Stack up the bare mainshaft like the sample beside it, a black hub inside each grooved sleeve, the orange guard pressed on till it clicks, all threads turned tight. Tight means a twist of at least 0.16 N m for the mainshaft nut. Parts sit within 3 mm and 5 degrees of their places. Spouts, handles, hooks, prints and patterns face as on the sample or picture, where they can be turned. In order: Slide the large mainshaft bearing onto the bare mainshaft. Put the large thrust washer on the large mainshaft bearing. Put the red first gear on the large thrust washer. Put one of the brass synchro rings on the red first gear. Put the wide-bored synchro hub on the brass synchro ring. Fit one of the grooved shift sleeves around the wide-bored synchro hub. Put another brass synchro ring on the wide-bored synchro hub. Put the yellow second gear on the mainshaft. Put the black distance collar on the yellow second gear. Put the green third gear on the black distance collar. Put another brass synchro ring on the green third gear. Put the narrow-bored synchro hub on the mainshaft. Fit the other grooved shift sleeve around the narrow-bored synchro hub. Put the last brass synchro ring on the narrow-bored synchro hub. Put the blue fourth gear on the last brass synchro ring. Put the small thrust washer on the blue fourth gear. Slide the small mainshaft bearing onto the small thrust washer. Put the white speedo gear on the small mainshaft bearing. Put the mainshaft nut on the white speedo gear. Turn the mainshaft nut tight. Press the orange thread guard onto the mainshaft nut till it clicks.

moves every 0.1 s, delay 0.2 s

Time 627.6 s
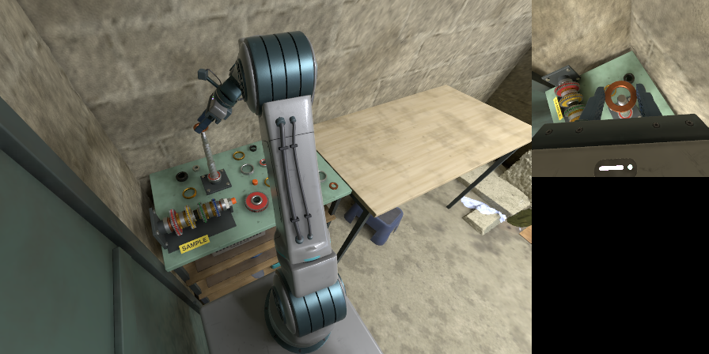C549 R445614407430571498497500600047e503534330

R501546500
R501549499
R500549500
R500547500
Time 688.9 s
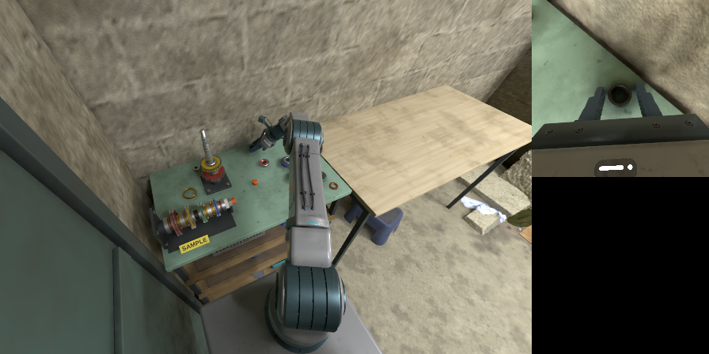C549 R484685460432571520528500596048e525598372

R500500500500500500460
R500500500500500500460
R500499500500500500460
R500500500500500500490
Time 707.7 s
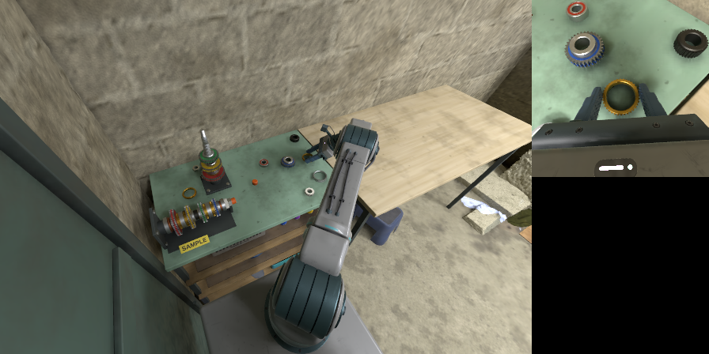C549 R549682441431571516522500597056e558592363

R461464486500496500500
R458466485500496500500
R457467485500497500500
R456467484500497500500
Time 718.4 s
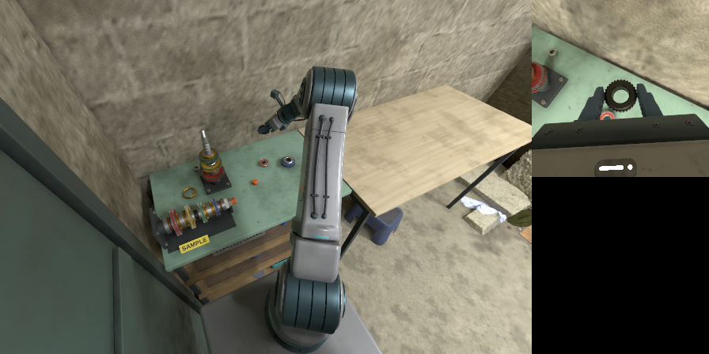C549 R494643445439571535549499587049e528552351

R464471472500489500500
R464472472500489500500
R465472472500489500500
R465471472500489500500
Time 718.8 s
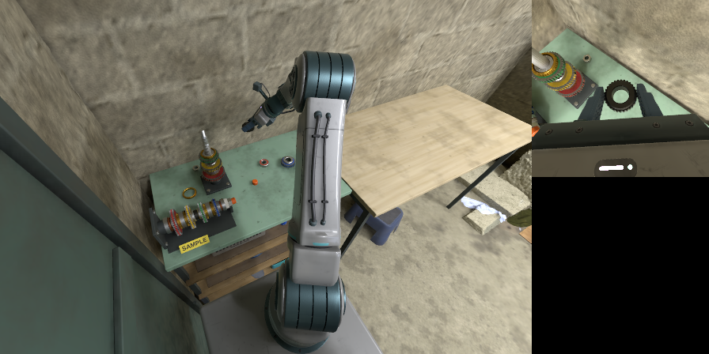C549 R478631433434571524534499594049e522543343

R465472471500489500500
R464472472500489500500
R464472472500489500500
R464474471499489500500
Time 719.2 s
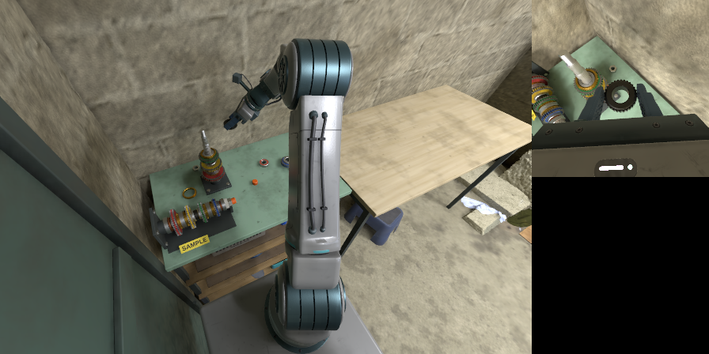C549 R463619421431571513518499598049e517537336

R465478471499489500500
R469489476500490501500
R476500482500491501500
R488504490
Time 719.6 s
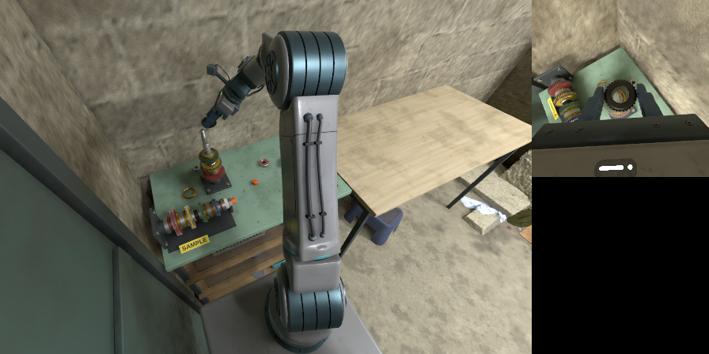C549 R448610410430571502502499600049e512533331

R496501497
R500499499
hold
R501502500
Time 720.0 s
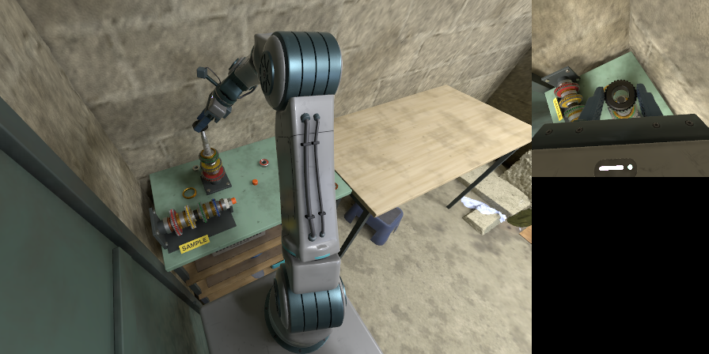C549 R444611407430571499498500600049e511534331

R502512500
R503524501500499500500
R502532501
R501535500
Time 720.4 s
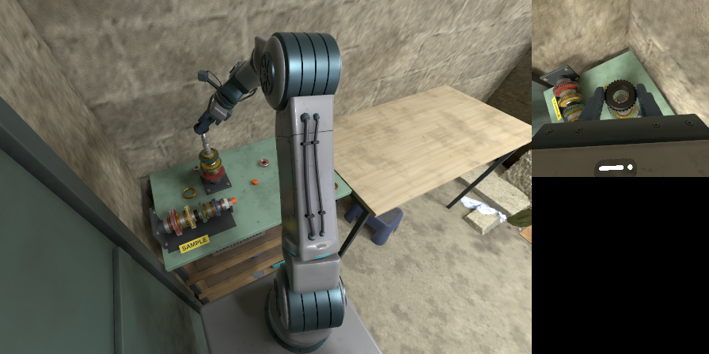C549 R445617407430571498497500600049e512535333

R501531499
R501526500
R501521500
R501518500
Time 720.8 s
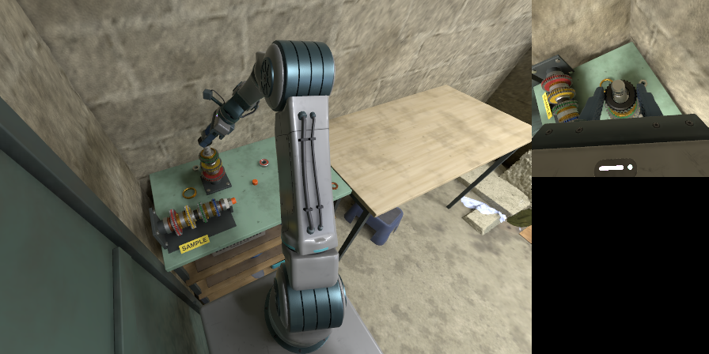C549 R445630407429571498497500600049e512539339

R501516501
R501515500
R501519501
R501518500
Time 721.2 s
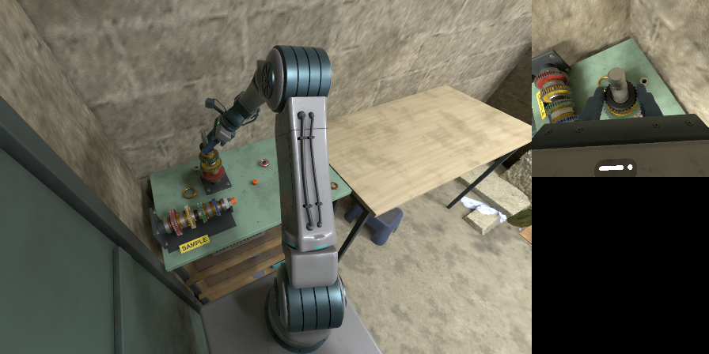C549 R445636407429570498497499600049e512542342

R501513500
hold
hold
R501507501
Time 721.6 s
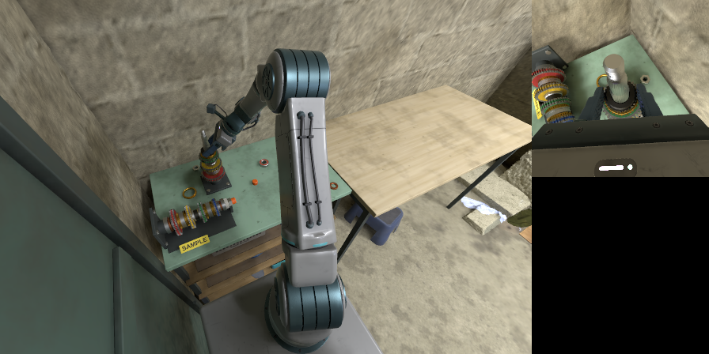C549 R445639407429570498497499600049e512543344

R501508501
hold
R501508501500500499500
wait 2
R501504501500500498523
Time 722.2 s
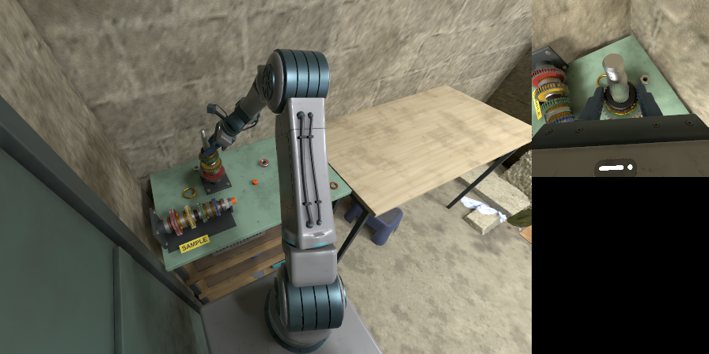C549 R445640407428570498497500600049e512544344

R501501501
hold
R502497499
R515497500
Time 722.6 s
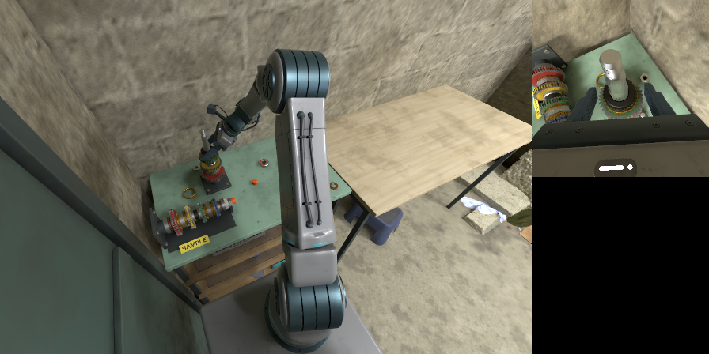C549 R445640407429571498497500600072e512543343

R530497502500501500500
R544500502
R551505502500502500500
R553511503500502500500
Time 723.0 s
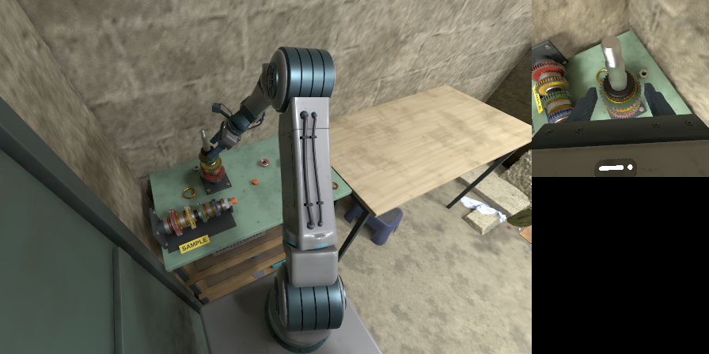C549 R454639407429571499498500600072e517542342

R553514503500502500500
R552517503499503500500
R551518504500503500500
R551519504500503500500e527510506
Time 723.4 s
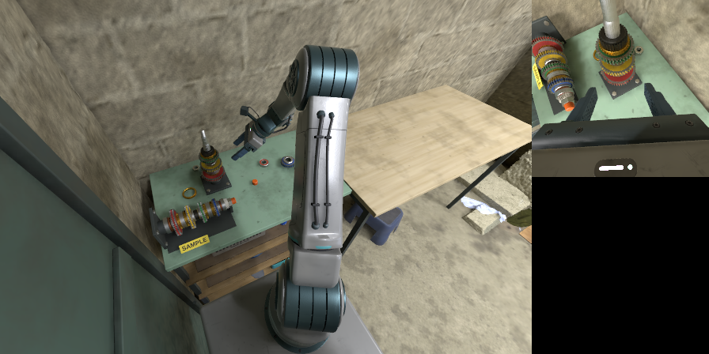C549 R477644408429571501501500600072e527543343

R552519503500503500500
R552519503500503500500
R551518504500503499500
R551518504500503499500
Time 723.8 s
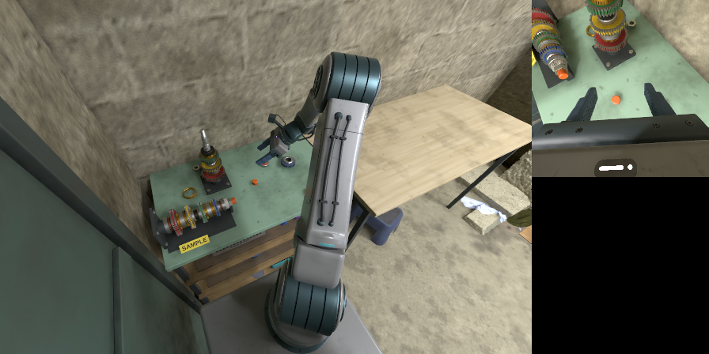C549 R500652409429570504506500600072e538548345

R552518503500503500500
R552519503500503500500
R552519503500503500500
R551518503500503500500
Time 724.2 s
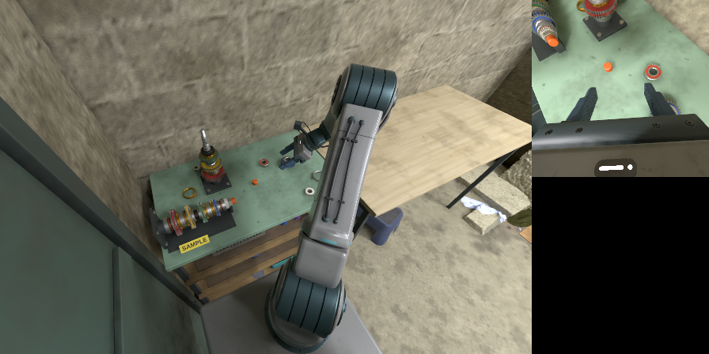C549 R522660410430571507510500599072e549554348

R551518504500503500500
R551518504500503500500
R551518503500503500500
R544516502
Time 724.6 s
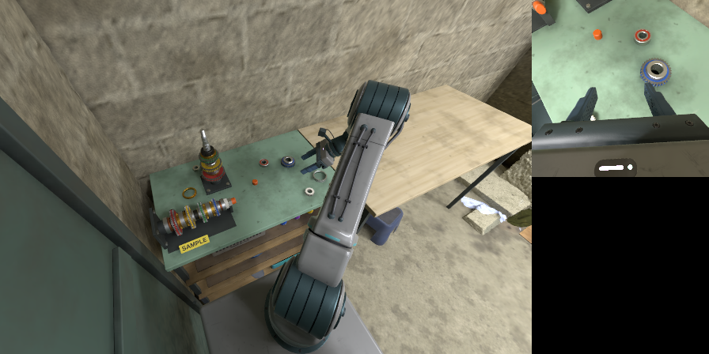C549 R544668412430571510514500599072e559564350

R534512502500502499500
R518506502
hold
hold
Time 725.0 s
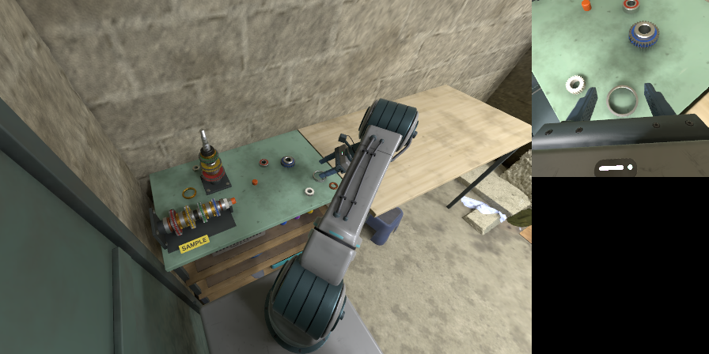C549 R562674412431571512517500598072e566572351

R499500500
R499502500
R495510500
R491518500500500501500
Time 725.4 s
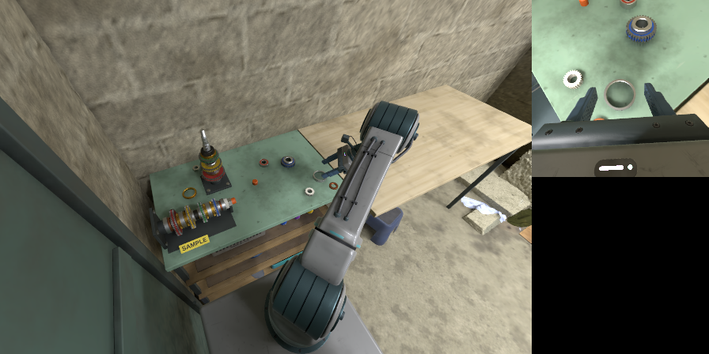C549 R562674412431571512517500598072e566572351

R491522500
R495521499
R498512500
hold
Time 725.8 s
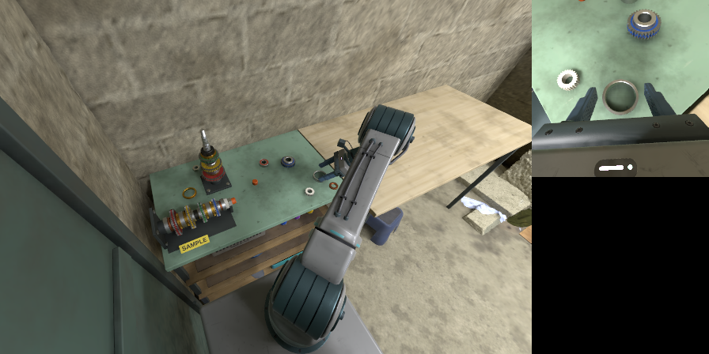C549 R559682412430570512517500598072e567577353

R500500500
hold
R500500500500500500460
R500500500500500500460
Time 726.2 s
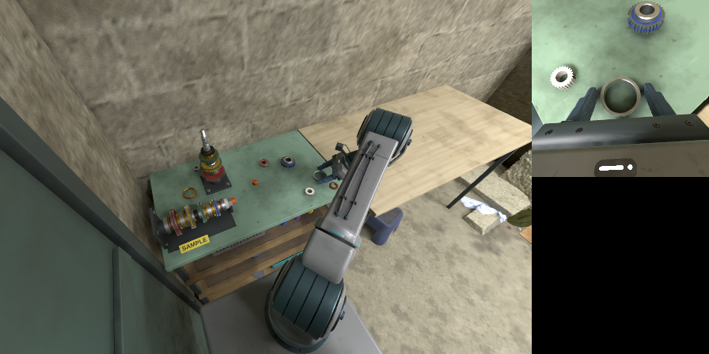C549 R559684412430570512517500598072e567578353

R500500500500500500460
R500500500500500500490
R499497500500500500490
R495487499500500500490
R488475499
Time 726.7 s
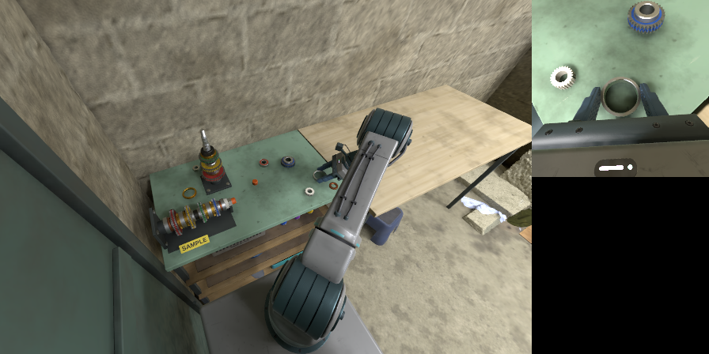C549 R559684412430570512517500598059e567578353

R476468498500498500500
R465466498
R459467497500497500500
R457469497500497500500
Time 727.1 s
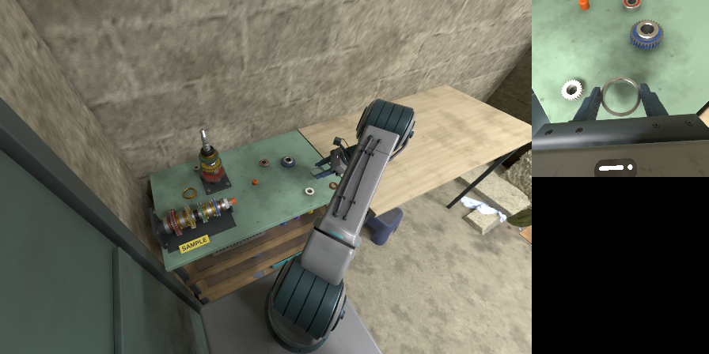C549 R551673412430570512516500599059e561566351

R456470497
R457470497500498500500
R458470497500497500500
R457470497
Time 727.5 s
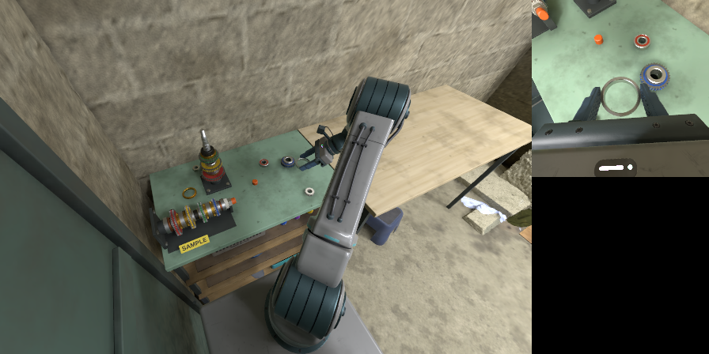C549 R533660411430571510513500599059e550554346

R456470497500498500500
R457470497500497500500
R458470497499497501500
R457470497499498501500
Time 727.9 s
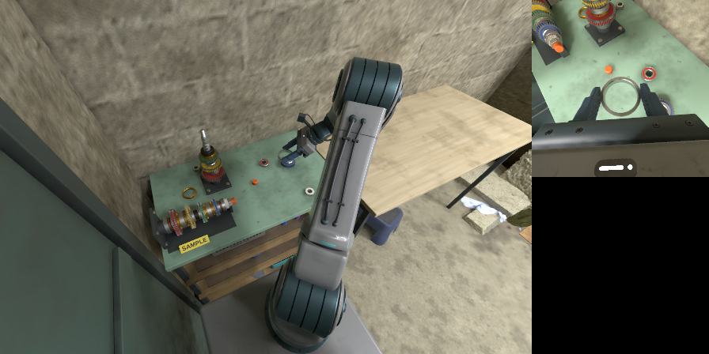C549 R514646410430571507510499600059e540544341

R457469498500498500500
R457469498501497500500
R457470497
R458470497500498501500
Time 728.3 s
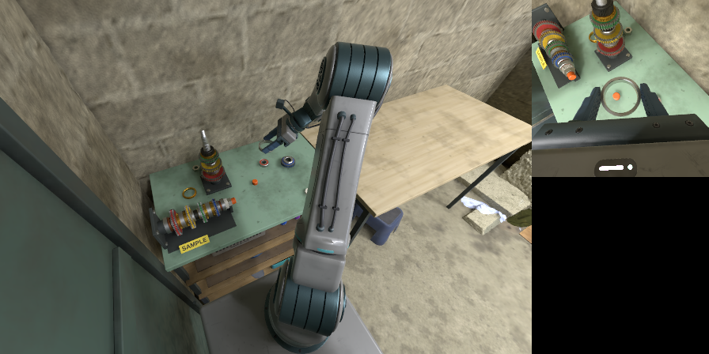C549 R495633410429571504506500600059e530537336

R458470497500498500500
R457470498500497500500
R456472497
R455475497500498501500
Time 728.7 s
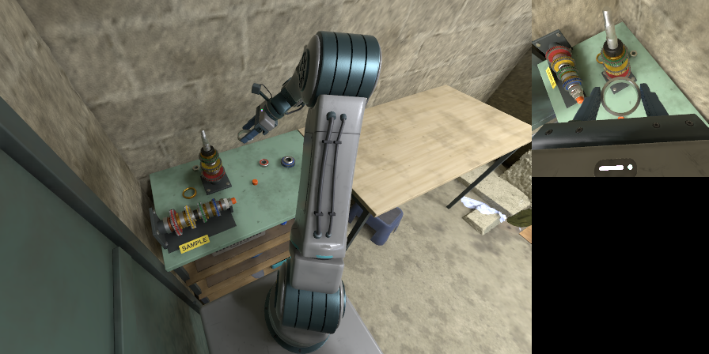C549 R477620409429571502503500600059e522533331

R453481497500497500500
R452488498500497500500
R457497498
R467502498500499501500
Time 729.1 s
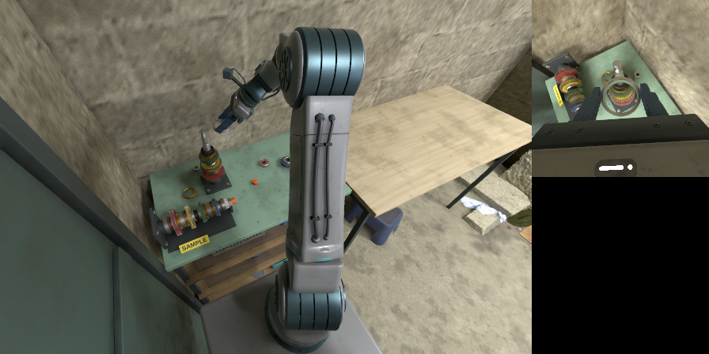C549 R456611408429571499498500600059e515533330

R483502499
R495501500
hold
hold
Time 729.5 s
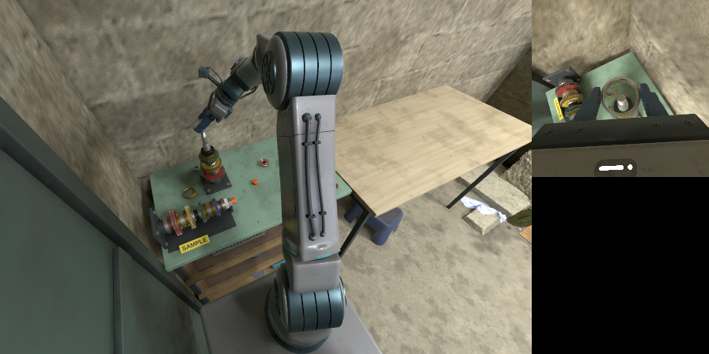C549 R445611407429570498497500600059e512534331

R501511500500500499500
R502523499
R501534500
R501540500e504512517
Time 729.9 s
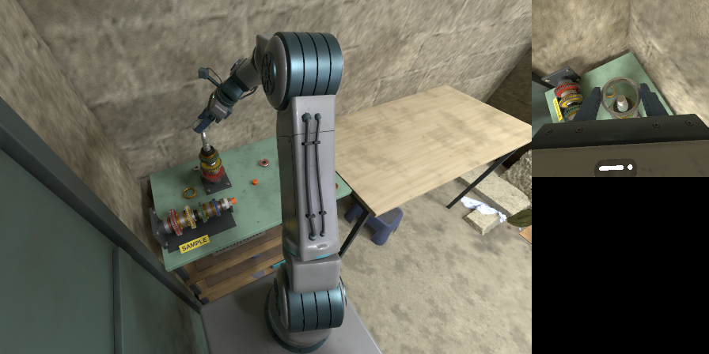C549 R445614407429571498497500600059e512535333

R501541500
R501536500
R500527500
R500518500
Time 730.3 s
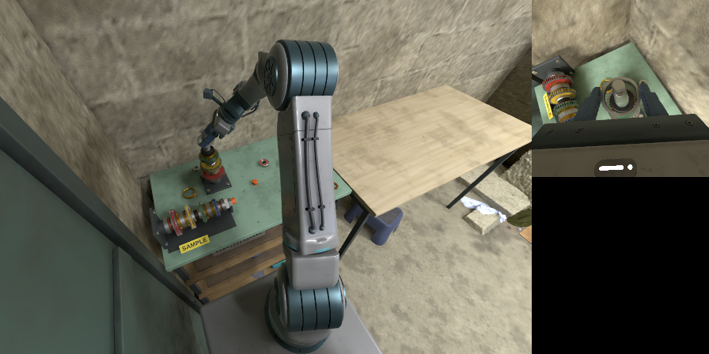C549 R445631407429571498497500600059e513541340

R500513499
R502513500
R502508500
hold
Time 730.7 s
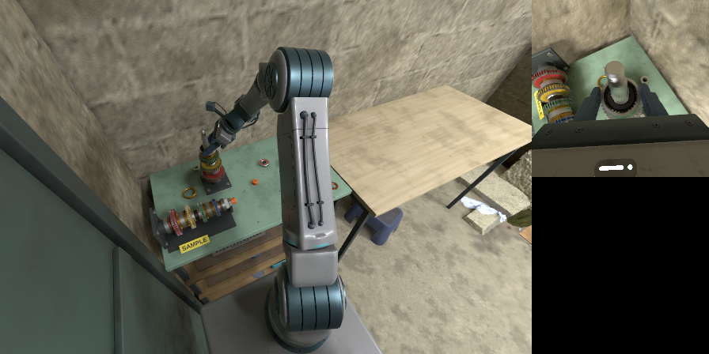C549 R445639407429570498497500600059e513543344

hold
R500500500500500500500
hold
hold
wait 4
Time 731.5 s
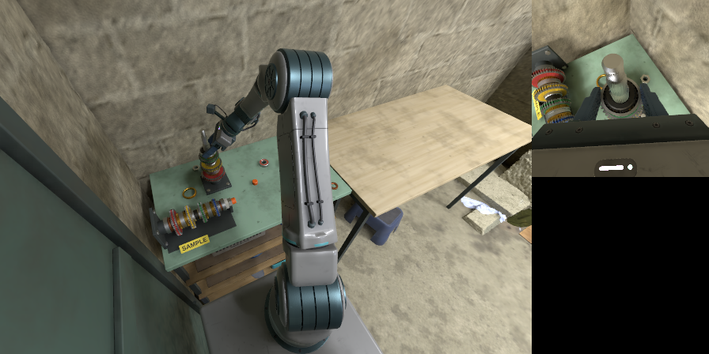C549 R445640407429570498497500600059e513544344

hold
R500500500500500500513
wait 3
R502497500
R510488500500501499500
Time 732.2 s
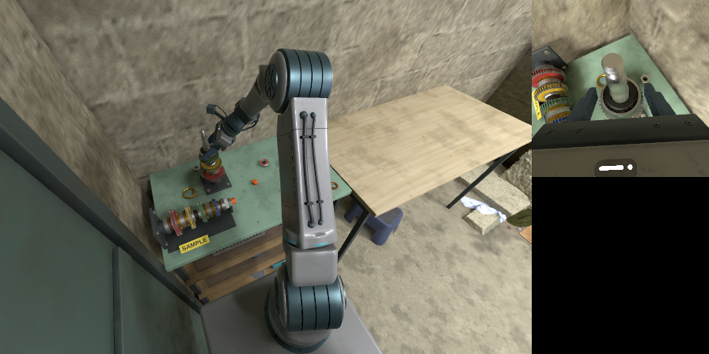C549 R445640407429570498497500600072e513544344

R517477501500503498500
R516463501500506497500
R511453500500508497500
R503449497500509497500
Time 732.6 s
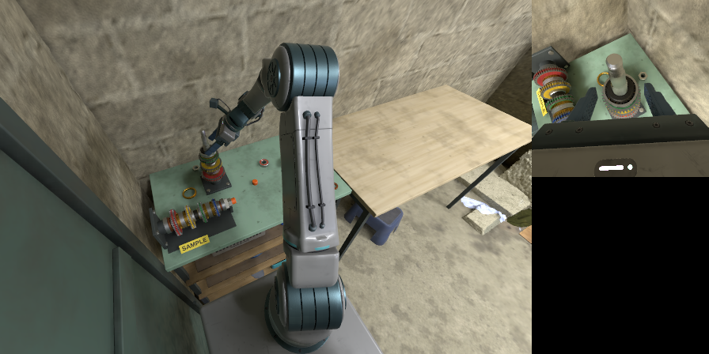C549 R450630407431572501502500600072e514538337

R495451494500510497500
R481461488499511496500
R469472481499511496500
R461485476499511496500
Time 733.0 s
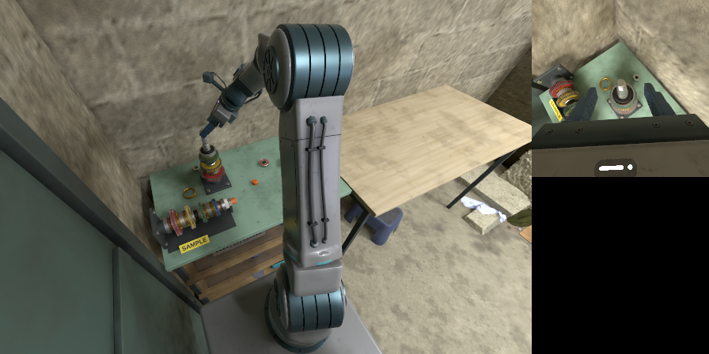C549 R448610405435576511517500599072e511528322

R458495474499510496500
R458508474499510497500
R463520477499511497500
R475534485499510497500
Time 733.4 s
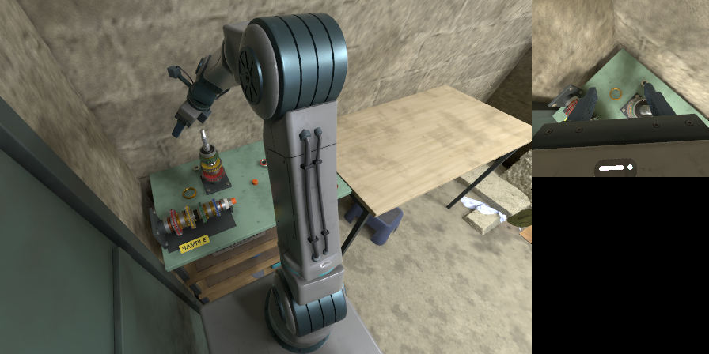C549 R430607394442579520532500595072e504525312

R486545492499509497500
R495552498498509497500
R499554500499508498500
R500554500499507498500
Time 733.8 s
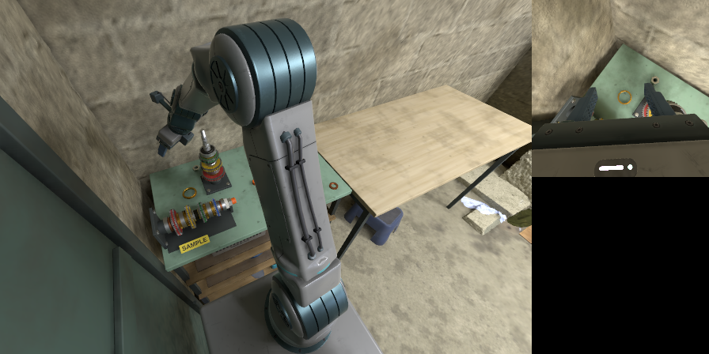C549 R423625390450582526546500589072e497528315

R501553501499507498500
R500552501499507498500
R501553501498508498500
R501553500498508498500
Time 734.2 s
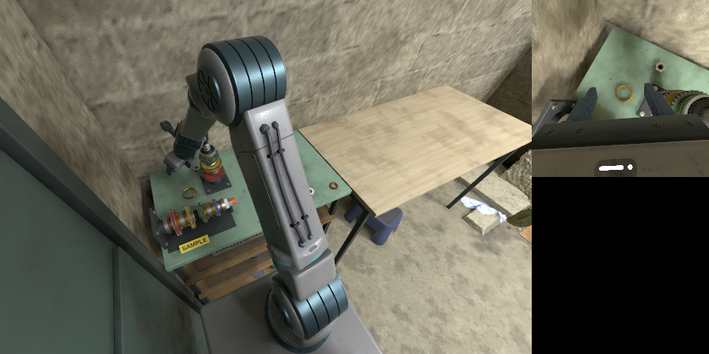C549 R423649390455584530555500584072e490536326

R501551501499507498500
R500543501499506498500
R500532501499504499500
R500517499
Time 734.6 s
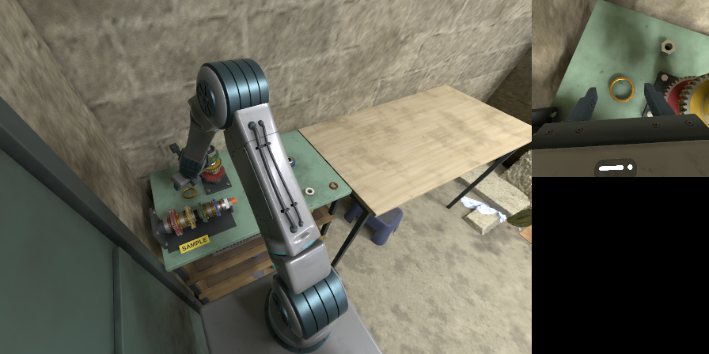C549 R423671390461586532564500577072e485547338

R501505500500501500500
hold
hold
R496509504
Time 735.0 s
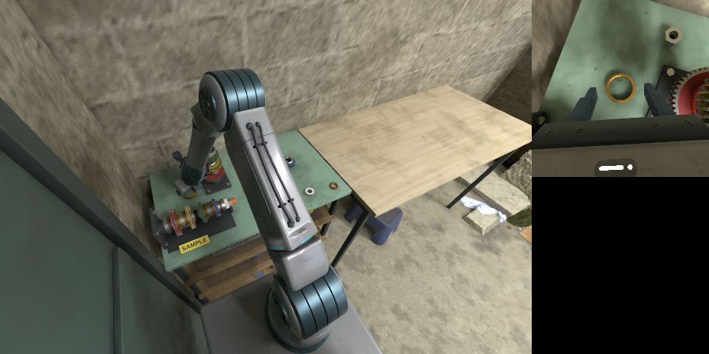C549 R423675390462587533565500576072e485550342

R492518507
R492522506
R495519504
R499511502e497510506
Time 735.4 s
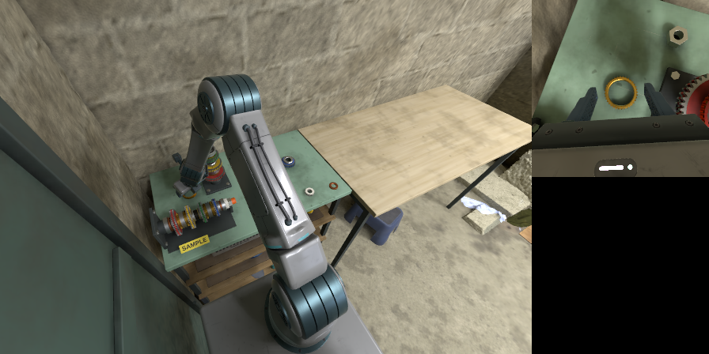C549 R421681392462587533565500576072e483556345

R499504500
hold
hold
R501500501500500500460
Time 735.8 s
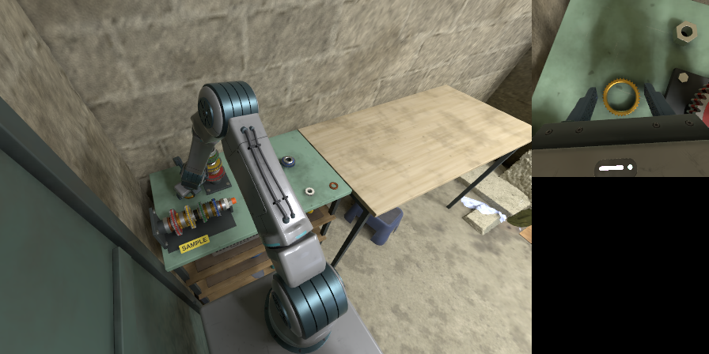C549 R420684393462587533565500576072e482558347

R500500500500500500460
R500500500500500500460
R500500500500500500490
R500497500500499500490
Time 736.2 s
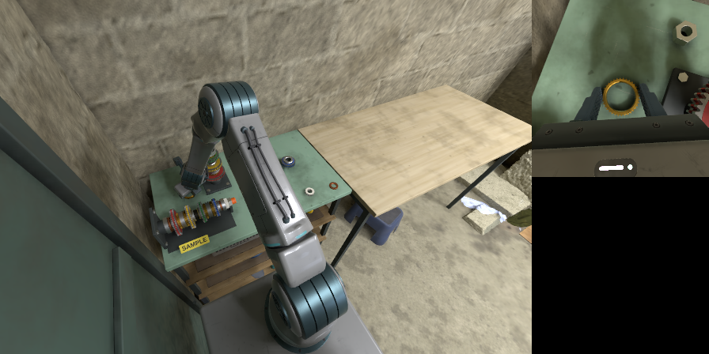C549 R420684393462587533565500576056e482558347

R500486500500497500490
R500473500500494500500
R500460499500491500500
R500452499500489500500
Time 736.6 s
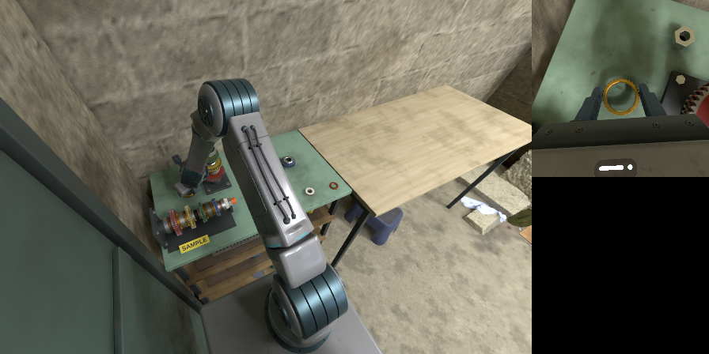C549 R420679393461587531561500579056e483554344

R500449499500489500500
R499449499500489500500
R500449499500488500500
R501449500500488500500e514480481
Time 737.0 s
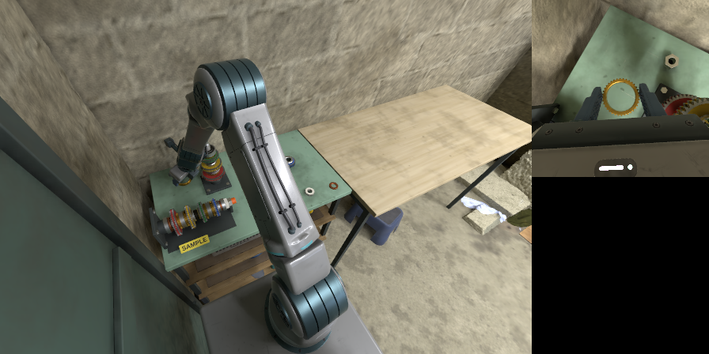C549 R420657392456587524548500588056e486542333

R504450502500489500500e516483485
R507451504500489500500
R511452507500488500500
R516454510500488500500
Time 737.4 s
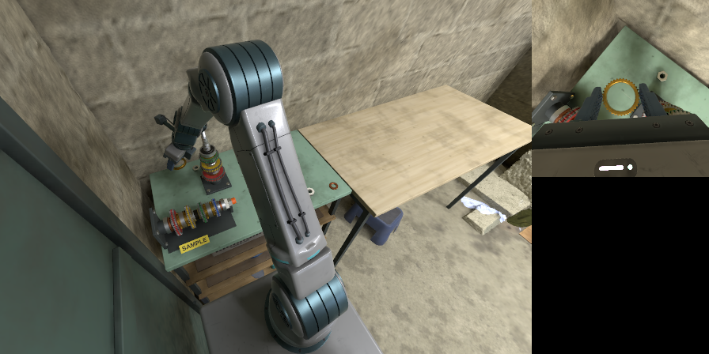C549 R421635393453587516532500595056e493534325

R520457513499488500500
R524460515499488500500
R530469519500487500500
R534479522500487500500
